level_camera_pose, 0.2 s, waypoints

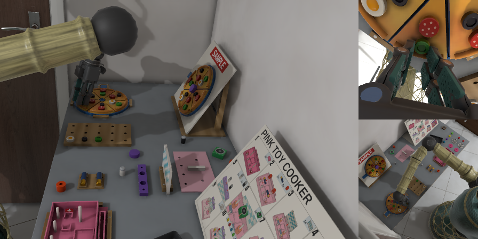R -320 641 1195, -24 95 -18, 62 1 -79, 23. Camera 683, 6 50 86, 99 -11 0
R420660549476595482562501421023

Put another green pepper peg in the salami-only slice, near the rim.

R420660549476595482562500421038
